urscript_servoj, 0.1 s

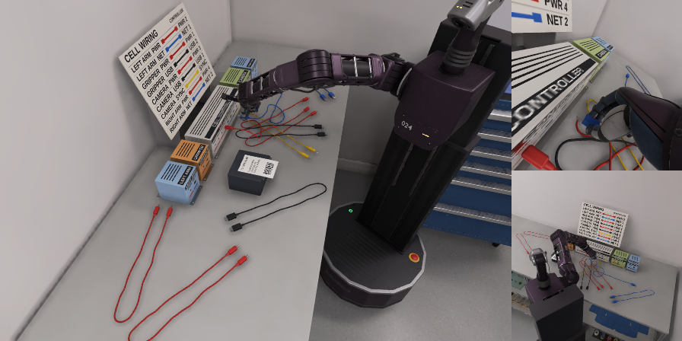R joints 111 10 129 90 10 38 -72, 355 -534 59, 10 -15 -98, -84 -54 0, 10, tips 13 29 105, 20 52 105, 5 52 105, -8 36 47, -18 35 43. Torso joints 632. Base. Camera 993 237 831, -45 -51 -73, -74 67 0
servoj([1.9434, 0.1696, 2.2430, 1.5651, 0.1737, 0.6588, -1.2578])
rq_move(222)
set_thumb([0.013, 0.029, 0.105])
set_index([0.020, 0.052, 0.105])
set_middle([0.005, 0.052, 0.105])
set_ring([-0.008, 0.036, 0.047])
set_little([-0.018, 0.035, 0.043])
set_torso([0.632])
set_base([0.000, 0.000, 0.0000])

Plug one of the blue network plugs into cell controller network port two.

servoj([1.9444, 0.1721, 2.2424, 1.5663, 0.1748, 0.6573, -1.2573])
rq_move(255)
set_thumb([0.015, 0.042, 0.100])
set_index([0.019, 0.045, 0.102])
set_middle([0.005, 0.046, 0.102])
set_ring([-0.008, 0.035, 0.048])
